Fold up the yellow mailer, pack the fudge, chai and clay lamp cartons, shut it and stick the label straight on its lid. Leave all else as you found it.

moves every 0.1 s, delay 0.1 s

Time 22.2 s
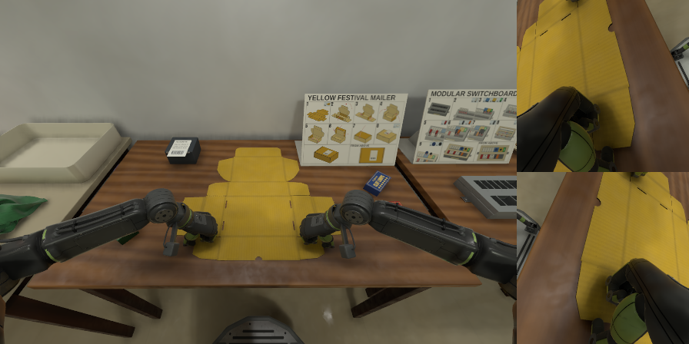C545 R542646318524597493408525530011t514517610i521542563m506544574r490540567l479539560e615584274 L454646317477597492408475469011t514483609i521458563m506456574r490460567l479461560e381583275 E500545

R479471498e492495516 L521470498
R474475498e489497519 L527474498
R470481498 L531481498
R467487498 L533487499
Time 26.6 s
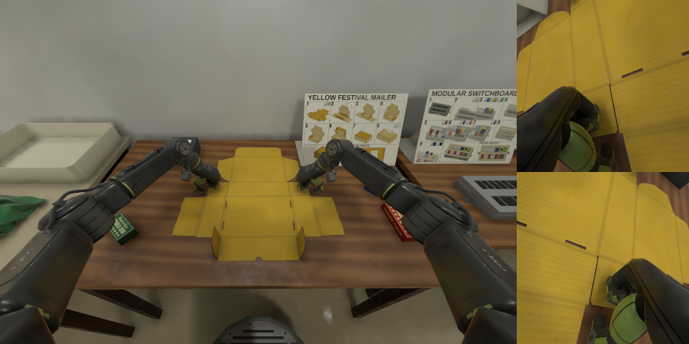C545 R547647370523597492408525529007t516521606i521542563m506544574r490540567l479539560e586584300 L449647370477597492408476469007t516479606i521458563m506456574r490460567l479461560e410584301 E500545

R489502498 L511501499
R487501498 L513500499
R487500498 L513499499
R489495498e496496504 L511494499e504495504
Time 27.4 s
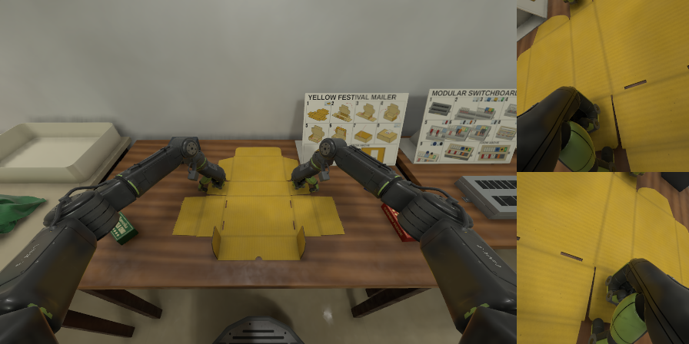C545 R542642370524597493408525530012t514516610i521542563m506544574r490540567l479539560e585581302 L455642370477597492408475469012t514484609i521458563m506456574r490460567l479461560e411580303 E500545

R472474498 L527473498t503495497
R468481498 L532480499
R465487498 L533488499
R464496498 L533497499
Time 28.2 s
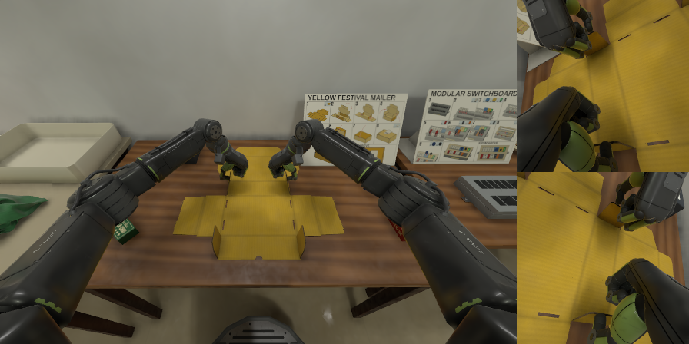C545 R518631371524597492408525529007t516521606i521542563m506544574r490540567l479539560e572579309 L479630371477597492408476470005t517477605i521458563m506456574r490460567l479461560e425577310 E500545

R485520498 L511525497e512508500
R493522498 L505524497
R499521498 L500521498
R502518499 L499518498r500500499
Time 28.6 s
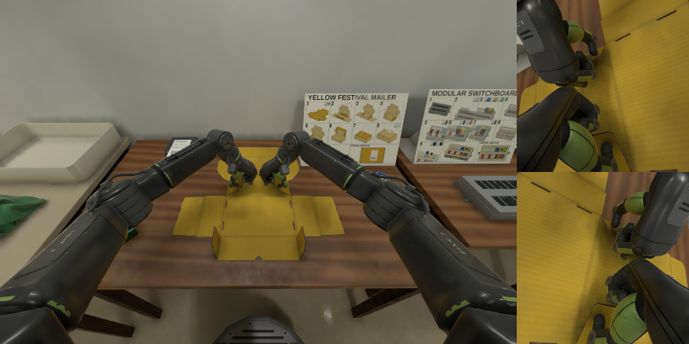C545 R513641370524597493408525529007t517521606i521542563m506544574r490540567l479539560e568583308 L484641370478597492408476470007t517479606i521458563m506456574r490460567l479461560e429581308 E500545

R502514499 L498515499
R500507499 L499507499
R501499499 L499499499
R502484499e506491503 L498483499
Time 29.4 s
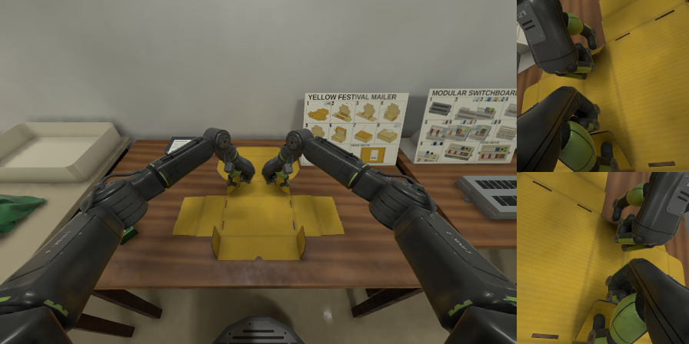C545 R517632370524597493408525530007t516521606i521542563m506544574r490540567l479539560e575577308 L479632369477597492408476469007t517479606i521458563m506456574r490460566l479461560e421577308 E500545

R540478482 L460478483e461491488
R544487479 L455487479e458496482
R545493477 L455493477
R546497476 L454497477
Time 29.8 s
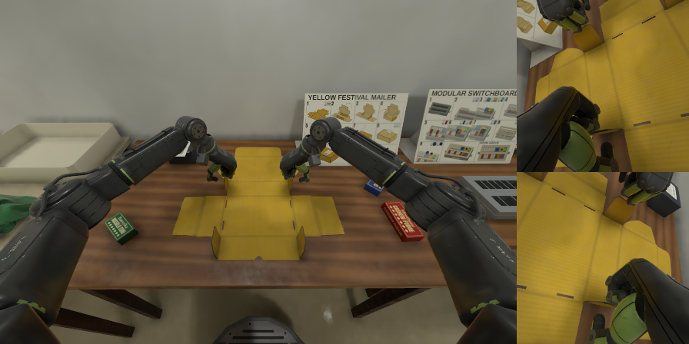C545 R535624362523597493408524530007t516521606i521542563m506544574r490540567l479539560e593576300 L462624362477597492408476469007t517479606i521458563m506456574r490460566l479461560e402575300 E500545

R545501476 L455502476
R544509476 L456509476
R543516476 L457516476
R541520477e527500470 L459520477
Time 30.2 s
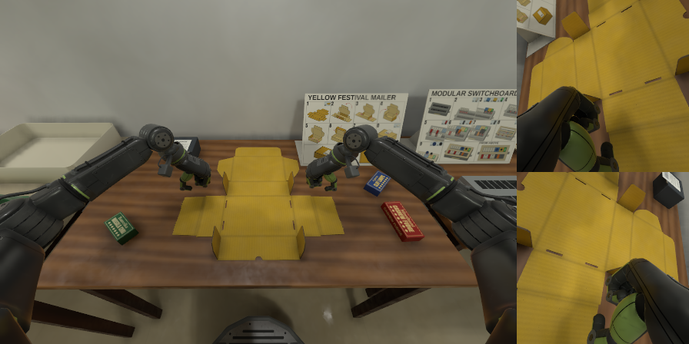C545 R554626352523597493408524530007t516521606i521542563m506544574r490540567l479539560e608577287 L442626352478597492408476469007t517479606i521458563m506456574r490460566l479461560e387576287 E500545

R538519479e523498472 L462519479
R523511486 L477511486
R508503495 L492504495
hold
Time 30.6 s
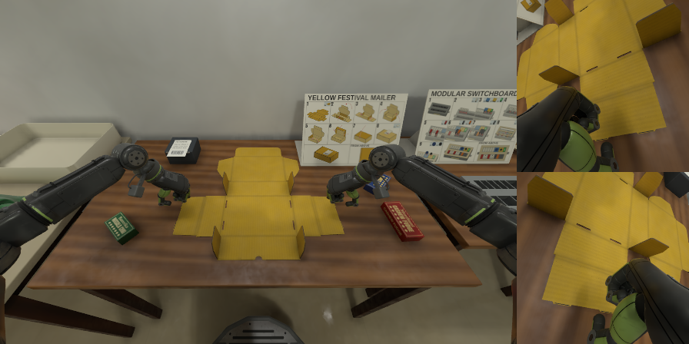C545 R567633345523597493408524530007t516521606i521542563m506544574r490540567l479539560e615577279 L429633345478597492408476469007t517479606i521458563m506456574r490460566l479461560e381577280 E500545

L500500500
hold
hold
R500512499 L500512499
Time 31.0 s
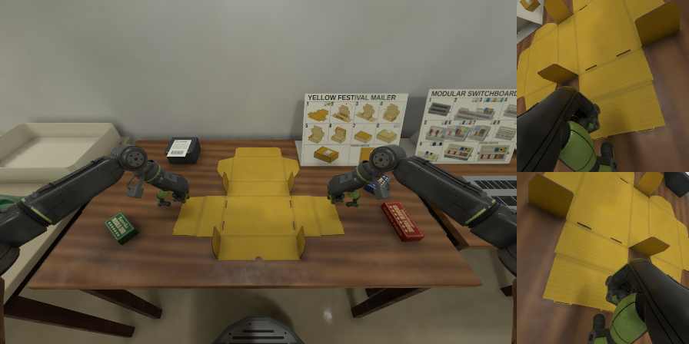C545 R567633345523597492408524530007t516521606i521542563m506544574r490540567l479539560e615577279 L429633345478597492408476470007t517479606i521458563m506456574r490460566l479461560e381577279 E500545

R500525500 L500525500
R499530500 L501529501
R499526500 L501526501
R498519499 L502519499
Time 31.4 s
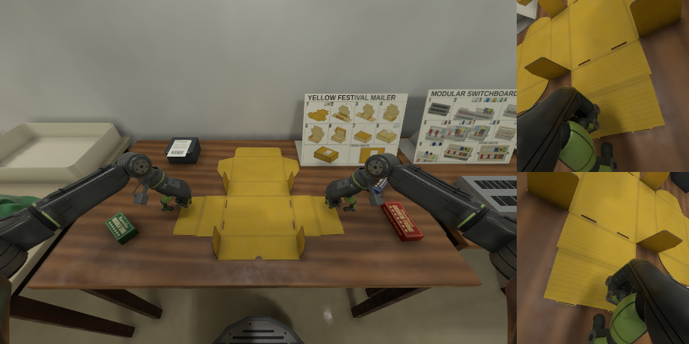C545 R567643346523597492408524529007t516521606i521542563m506544574r490540567l479539560e613581279 L429643345478597491408476470007t517479606i521458563m506456574r490460566l479461560e383581280 E500545

R495512499 L505512499
R492505499 L508505499e503500504
R490500499 L511500499
R489495499 L511494499
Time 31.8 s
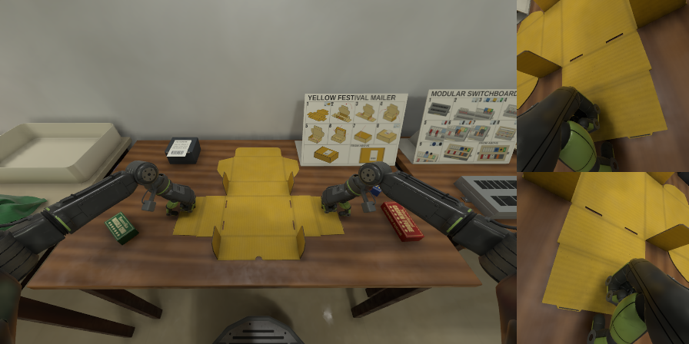C545 R564648346523597493408524530007t516521606i521542563m507543574r490540567l479539560e611583280 L432648346478597492408476469007t517479606i521458563m506457574r490460566l479461560e385582281 E500545

R489488499 L511487499
R487479499 L512479499
R485473499 L515474499501500500500
R481473499 L519473499
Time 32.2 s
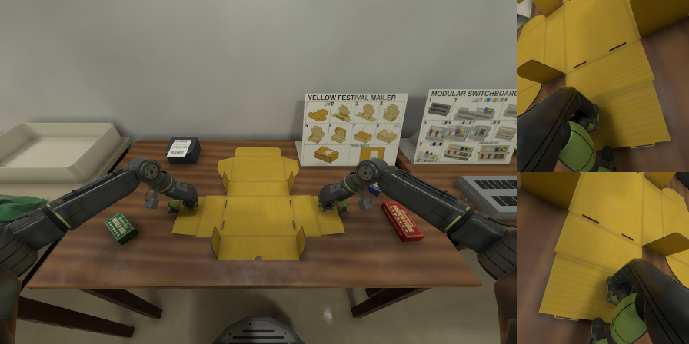C545 R562642346524597493408525530012t514516610i521542563m506544574r490540567l479539560e611581281 L435642345477597492408475469012t515484609i521458563m506456574r490460566l479461560e384580282 E500545

R477476499 L523476499
R472480499 L527480499
R470485499e491496513 L530485499
R468492499 L531492499
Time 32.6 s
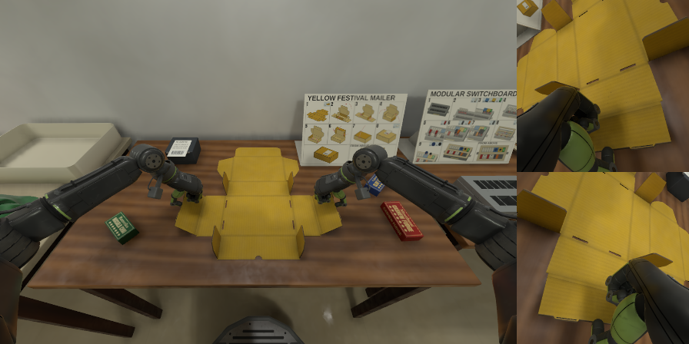C545 R554632347524597493408525530012t515516608i521542563m506544574r490540567l479539560e609579287 L442632346476597493408475469011t515483608i521458563m506456574r490460566l479461560e387578287 E500545

R472495499 L526494499
R494487498 L505486499
R516473496 L484472497
R523459490 L478459490
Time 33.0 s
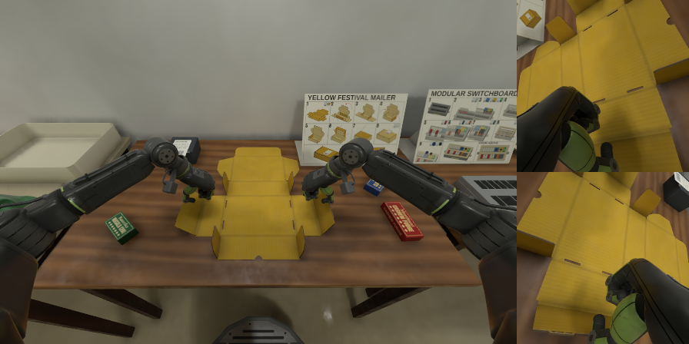C545 R548626346524597492408525529007t516521606i521542563m506544574r490540567l479539560e609576287 L448626345477597492408475470007t516479606i521458563m506456574r490460566l479461560e387576287 E500545

R518457485 L482456485
R510472489 L490472489
hold
L500500501
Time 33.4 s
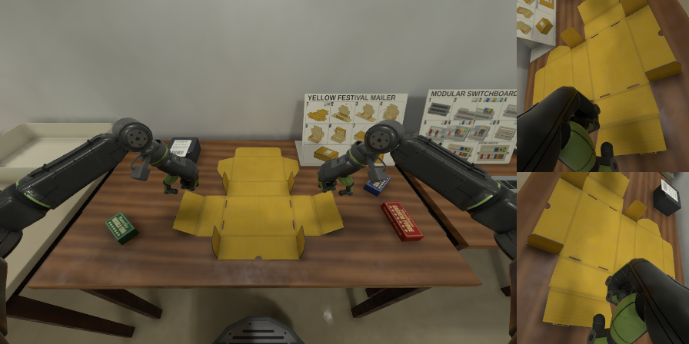C545 R554613342523597493408524530007t516521606i521542563m506544574r490540567l479539560e613572285 L442613342477597493408476469007t517479606i521458563m506456574r490460566l479461560e383571285 E500545

hold
hold
R500498498
R500498498 L500498497
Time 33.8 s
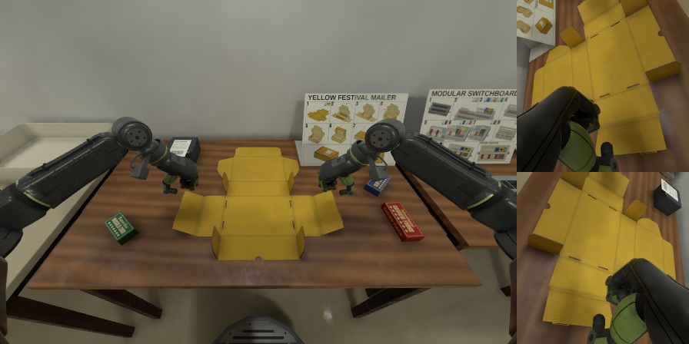C545 R554613342523597492408524530007t516521606i521542563m506544574r490540567l479539560e613572284 L442613342477597492408476469007t517479606i521458563m506456574r490460566l479461560e383571284 E500545

R500498498
R500498499
hold
hold
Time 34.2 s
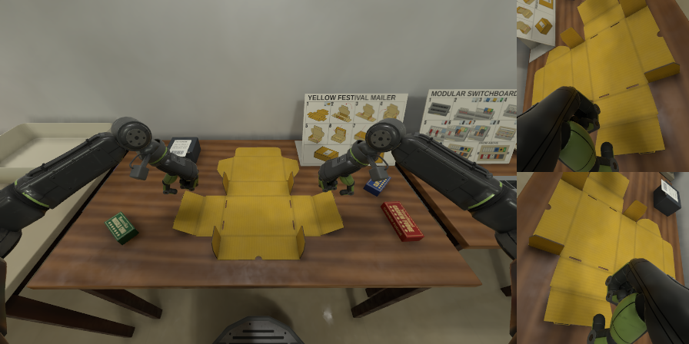C545 R554612342523597492408524530007t516521606i521542563m506544574r490540567l479539560e613572284 L442613341477597492408476469007t517479606i521458563m506456574r490460566l479461560e383571285 E500545

hold
Lt504498501i500501505m500500501
Lt525485503i500498528m500501515r500501505l500500501
Lt544466497i503464554m498471545r498491535l500500514
Lt546448483i505411538m498418544r494449554l492479540
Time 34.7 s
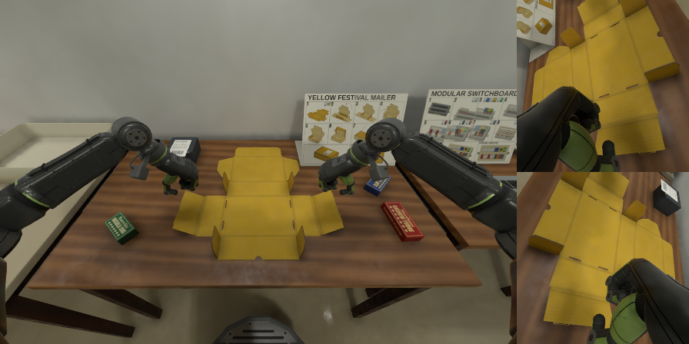C545 R554612342523597492408524530007t516521606i521542563m506544574r490540567l479539560e613572284 L442613341477597492408476469000t531472610i521460581m506458584r490461569l479461561e383571285 E500545

Lt525440470i505405508m499398514r493405532l483437537
Lt497447468i503434480m501423486r493405497l479424513
Lt485466478r498442477l488438486
Lt491486490i501492492m500489491r500481484l496472483
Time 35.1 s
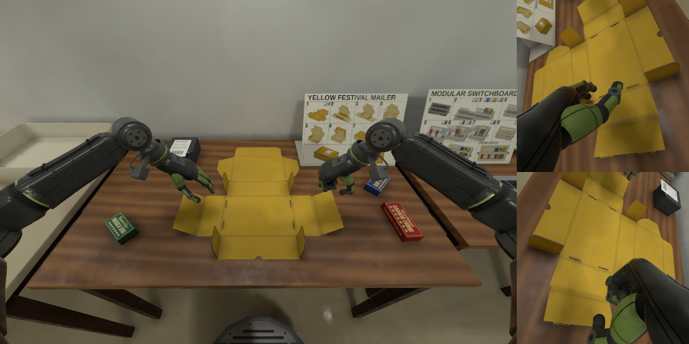C545 R554612342523597492408524530007t516521606i521542563m506544574r490540567l479539560e613572284 L442613341477597492408476469031t566405579i526362602m504356610r482365608l460395599e383571285 E500545

Lt494496499m500494495r501495494l501490492
Rt500500501i500497504m500500501 Lt497499501i500498498m500495495r500500499l501496497
Rt501495508i500495526m499501511r500499504l500499501 Lt496499502r500501500
Rt501484516i500513552m498509531r499502525l502496512 Lr500501500
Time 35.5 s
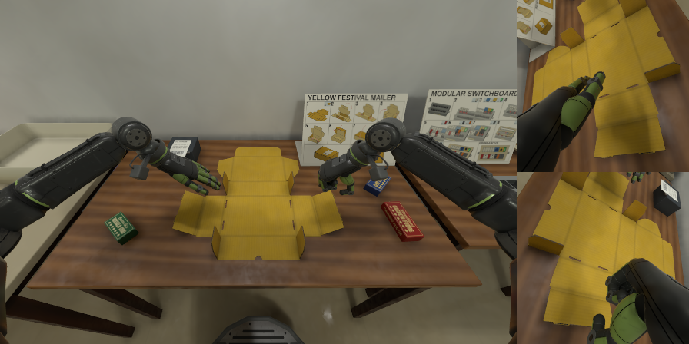C545 R554612342523597492408524530006t516521607i521540566m506544575r490540567l479539560e613572284 L442613341477597492408476469030t557397575i527357597m504348603r483358602l460377585e383571285 E500545

Rt501472516i501551557m498538547r497528550l499510538 Lt499499500r500496495
Rt499474508i500563535m498559538r497560549l494543546 Lt501500499
Ri500549509m499553519r499559529l491563530 Ll499500500
Rt498493499m500526502r500535507l494551507 Lt500500499
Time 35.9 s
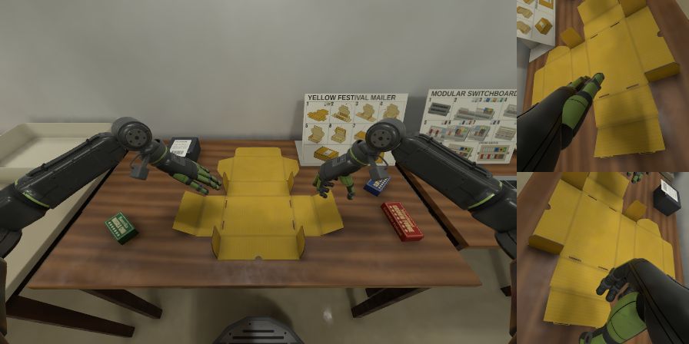C545 R554612342523597492408524530082t517493624i521590628m504588626r487579622l475561607e613572284 L442613341477597492408476469030t556397575i527357597m504347602r483359602l461378586e383571285 E500545

Rt498496499i500510497m500510499r501516498l499528493
Rr500509498l500511495 Lt499500500l500500499
hold
hold
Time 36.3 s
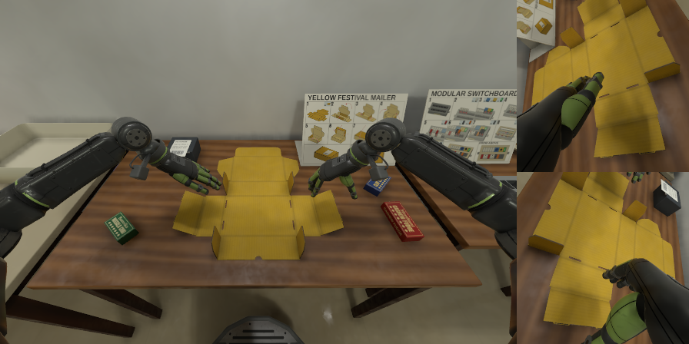C545 R554612342523597492408524530096t515488623i521603625m504605625r488604622l472601604e613572284 L442613341477597492408476469030t556396574i527357597m504347602r483358602l460378586e383571285 E500545

Ll500501501
Ll500498497
Rt500504501i500499500m500498500r500497500l500498501 L501499499
R505501499501498505500t500517502i500490500m500488500r500488500l501491505 L511496499499502503500
R511504498502495512500r500488500l501490505 L526492500497504509500
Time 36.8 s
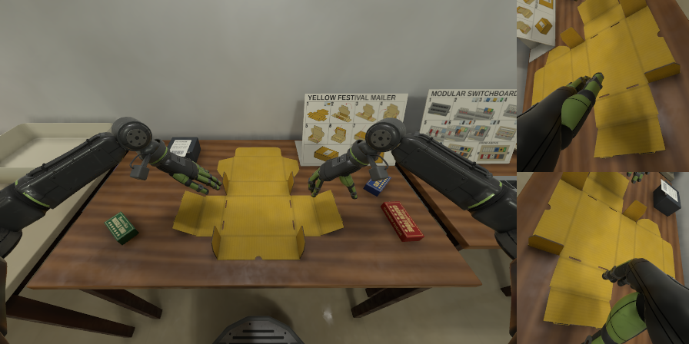C545 R555613342520598493407522529093t515493624i521598626m504603625r488602622l472600605e614572283 L444612341475597492408474471030t555396574i527357597m504347602r483358602l461380589e385571286 E500545

R517506498503494515500t500513500i500493499m500488500r500488500l500490504 L536494501497505512500e532493535
R518507498503494516500t500510499i500492499m500488500r500488500l500491503 L539501501497506512500
R517506498503494517500t500511500i500489500m500488500r500488500l500489501 L534513500498504508500
R515506498503494517500t500514500i500489500m500488500r500488500l500487500 L526525500
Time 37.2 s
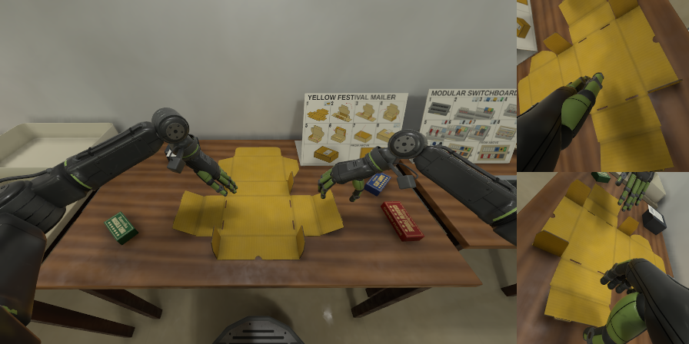C545 R560615342500600498402501521065t515508624i521588625m504588625r488588622l472588609e618574276 L457612342460591490411459479030t555396574i527357597m504347602r483358602l461380589e394569297 E500545

R514506498503494516500t500512500i500488500m500488500r500488500l500489500 L520533499500500501500
R514506498503494516500t500505500r500493500l500497500 L518535499
R515507498503494516500t501510498i500493499m500496499r500495500l500498500 L516531499
R516508499503494516500t500502500i500496500m500496500r500496500l500497500e497509498 L512526499
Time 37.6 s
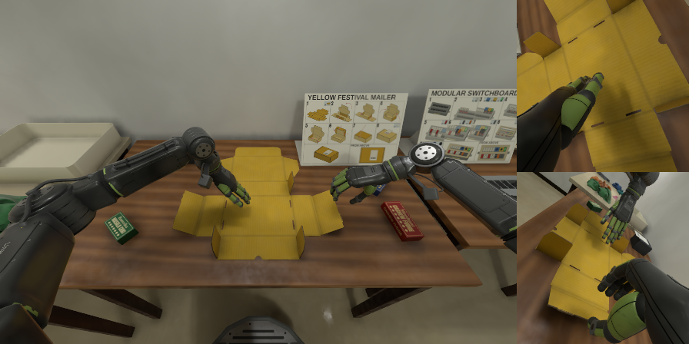C545 R567619341472596501405472511038t515521624i521574625m504575625r488575622l472577609e620578269 L467628342458590490412457479030t555396574i527357597m504347602r483358601l461380589e405577301 E500545

R512513499503494515500t501509498i500494499m500496499e494511502 L506520499
R506521498503495514500t500497501i500500501m500499501r500499500l500499500 L501515499
R496526498502497509500t500508498i500495499m500498499r500499500l500499500 L498511499
R486526499t499496501i500501500m500499500 L497509500
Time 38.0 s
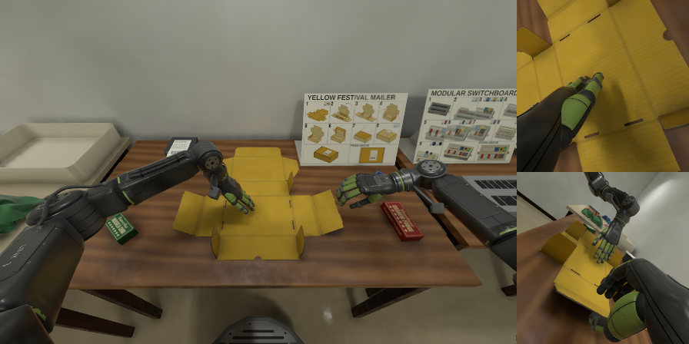C545 R569627341453588502412453503031t515526624i521570625m504572625r488572622l472574609e616585270 L468635342459590490412457479030t555396574i527357597m504347602r483358601l461380588e406580301 E500545

R479522499m500499500 L496508499
R478517499 L496507499
R485510499 L496507499
R493504500
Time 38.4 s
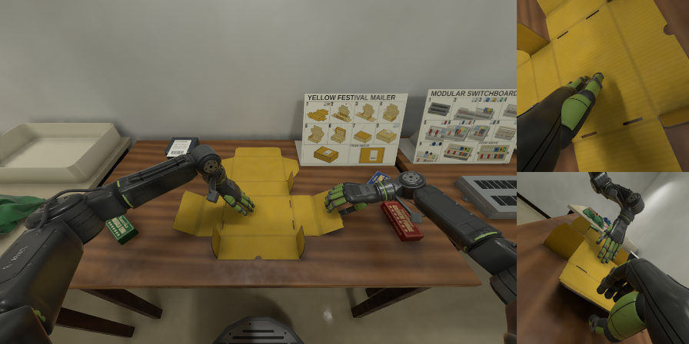C545 R561635341453588502412453503033t515523624i521571625m504571625r488572622l472574609e614590271 L468638343461592491411460479031t555396574i527357597m506345599r483358601l461379588e405582300 E500545

Lm498502503
hold
L499503498m497503504
Lm497504505
hold
R499499501
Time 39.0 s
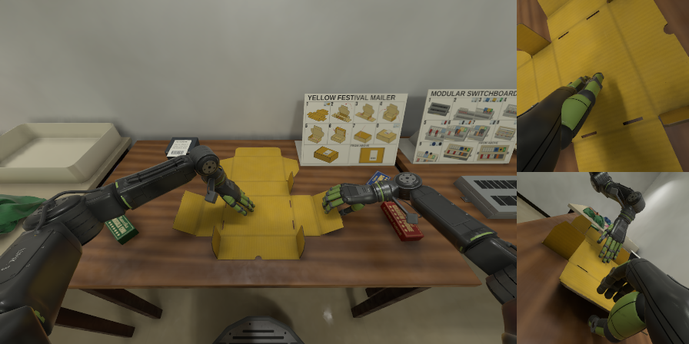C545 R561636342453588502412453503033t514523624i521571625m504571625r488572622l472574609e613590271 L468638343462592491411461479031t555396574i527357597m505345600r483358601l461379588e405582300 E500545

Lm497504504
hold
Lm497504505
hold
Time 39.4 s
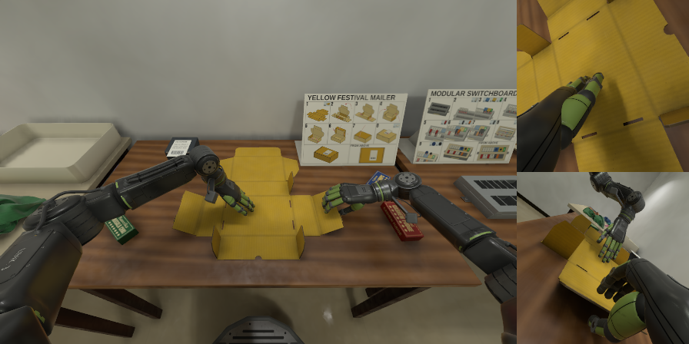C545 R561636342453588502412453503033t514523624i521571625m504571625r488572622l472574609e613590272 L468638343462592492410461479030t555396574i527357597m505346601r483358601l461379588e405582300 E500545

Rt501505500i500497500m500495500r500495500l500495500 Lm496505505
hold
Ri500497500m500495500r500495500l500495500
Rt500504500i500497500m500495500r500495500l500495500 Ll500501500
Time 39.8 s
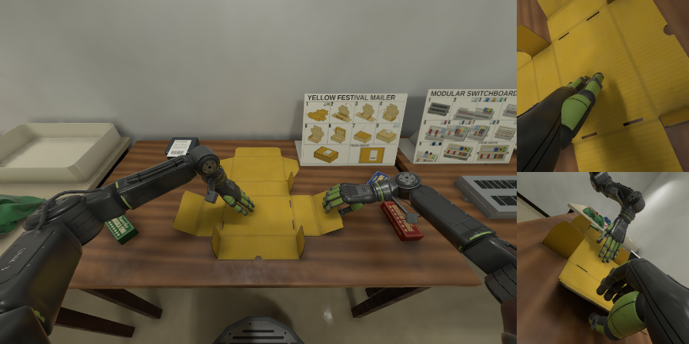C545 R561636342453588502412453503025t515527624i521568625m504566625r488567622l472569609e613590272 L468638343462592492410461479030t555396574i527357597m504346601r483358601l461379588e405582300 E500545

Rt500503500i500497500m500495500r500495500l500495500 Lm497505506
Rt500504500i500497500m500495500r500495500l500495500 Ll499498497
Rt500504500i500497500m500495500r500495500l500494500 Lr500501500l499496495
Ri500497500m500495500r500495500l501494500 Lr499497496
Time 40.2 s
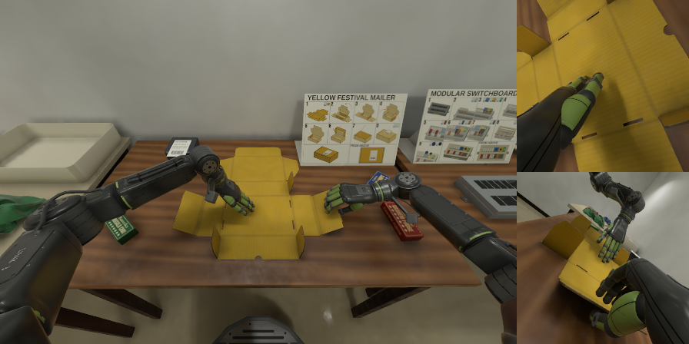C545 R561636342453588502412453503017t515531624i520565625m504561625r488562622l472563609e613590272 L468638343462592492410461479030t555396574i527357597m504346601r483358601l461381590e405582300 E500545

Rt500504500i501497500m500495500r500495500l501494500
Rt500504500i501496500m500495500r500495500l500494500
Rt500504500m500495500r500495500l500495500
Rt500504500i500496500m500495500r500495500l500496500 Lr500497496
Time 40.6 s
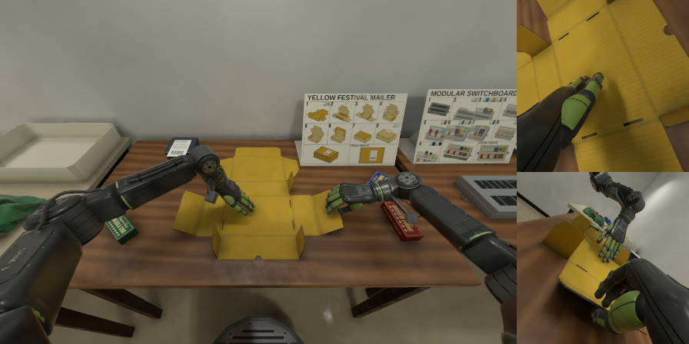C545 R561636342453588502412453503007t515535624i521560625m504555626r488555622l472555609e613590272 L468638343462592492410461479030t555396574i527357597m504346602r482358601l461380589e405582300 E500545

Rt500499500i500496501m500499500 Lm497505506
Ri500496500
Ri500495500r500500499
Ri500494500 Lm497504504
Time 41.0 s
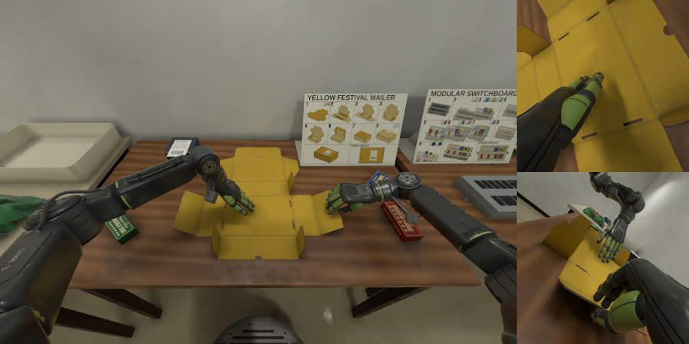C545 R561636342453588503412453503006t515534625i521555625m504554626r488552622l472553609e613590272 L468637343462592492410461479030t555396574i527357597m504346602r483358601l461380588e405582300 E500545

hold
Rt501513496i499495497m501496498r500499500l500498500
Rt503530488i498488493m501491496r500498499 Lm497505506
Rt505542477i498480488m501488493r501496498 Lm497506506
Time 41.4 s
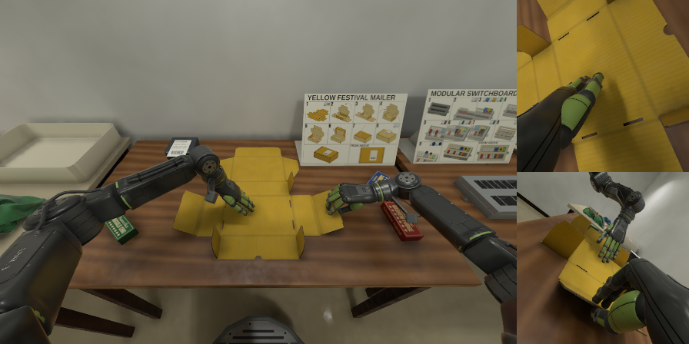C545 R561636342453588503412453503001t516537624i521553625m504554626r488553621l472551609e613590272 L468638343462592492410461479030t555396574i527357597m504346601r483358601l461380588e405582300 E500545

R500500499i499479489m501486493r501494497
Ri499478489m501485492l500499500 Lm497505505
R501501499499500499500 Lm497506506
Rm498484492
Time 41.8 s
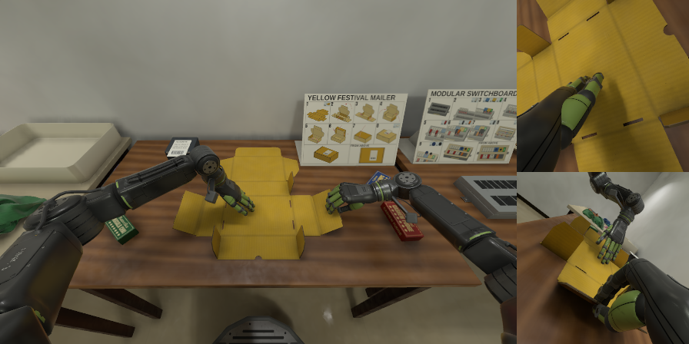C545 R560635342452588503412452503000t516540623i521553625m508554626r488553621l472550609e613590272 L468638343462592492410461479030t555396574i527357597m504346601r483358601l461379588e405582300 E500545

R501502499m497484491
hold
Lm497506507
hold
Lm498506507
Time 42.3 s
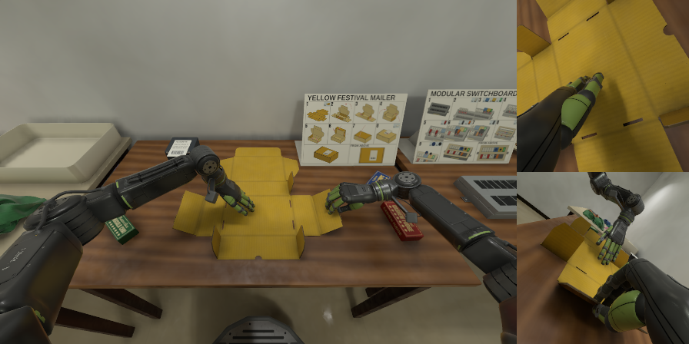C545 R560635342452588502412452502000t515540623i521553625m502554626r488553621l472550609e613590272 L468638343462592492410461479030t555396574i527357597m504346602r483358601l460379588e405582300 E500545

hold
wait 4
R499498499 Lm498507507l500501501
R493485499499501495500t505536479 Ll500498497
R487473499499501492500
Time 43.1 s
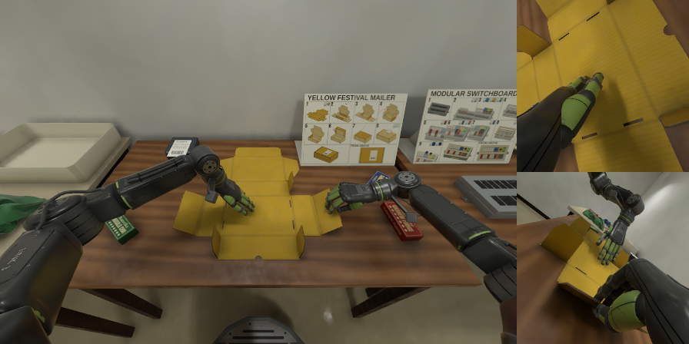C545 R559633342454589502411454502000t515540623i521552625m502553625r488552621l472550609e613589272 L468637343462592492410461479030t555396574i527357597m505347602r483358601l461380589e405582300 E500545

R482467499500501490500i499480489l501498499e509481504
R478468499499501489500e506480508
R475469499499501487500 Lm497506506
R471472500499501486500
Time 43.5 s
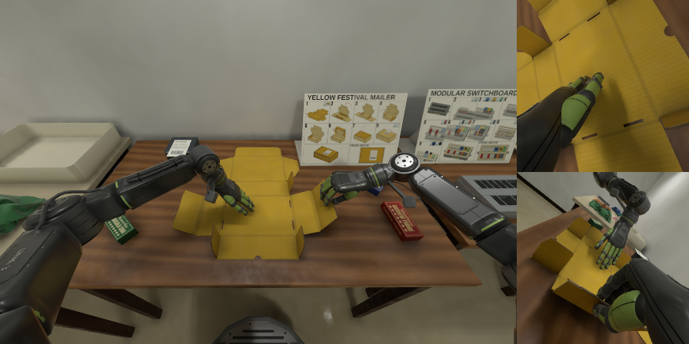C545 R551620342470595501405470502000t515540623i520551624m503552625r488552621l472551610e616581275 L468637343462592492410461479030t555396574i527357597m504347602r483358601l461379588e405582300 E500545

R467477500499501486500
R465482500499502486500 Lm498505505
R462487500499502487500m502487493r501493497l501495498
R461492500499501487500 Lm500505505
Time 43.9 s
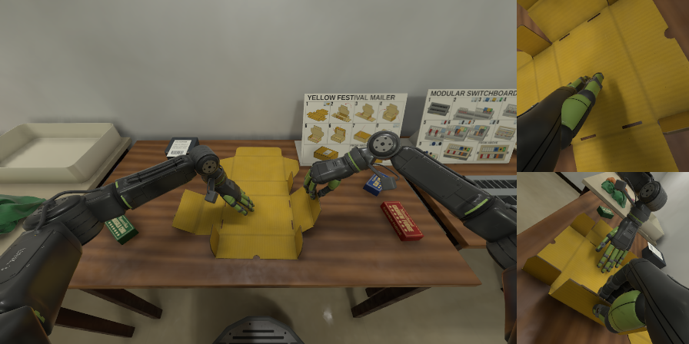C545 R537612342492600501400492503000t515540623i520551624m504552625r488552621l472553610e610577286 L468637343462592492410461479029t555396574i527357597m502348603r483358601l461379588e405582300 E500545

R462496500499501486500 Lm501505506
R472499499499502489500i499482490
R499501499500502496500 Lm502505506
R525505499500501504500i499483491 Lm502505505
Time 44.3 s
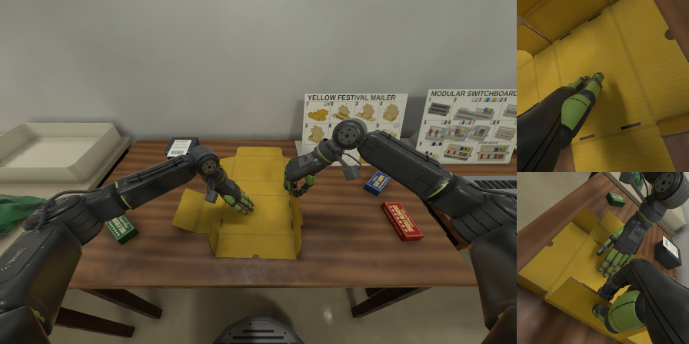C545 R529611342508600500400508502000t516539623i521551624m508551625r488552621l472553610e603574294 L468637343462592492410461478030t555396574i527357597m503347602r483358601l461379588e405582300 E500545

R538509499500501510500
R539512499500502513500e526506469 Lm502505505
R538514499500502515500e523507469
R533514500500502514500e517508473
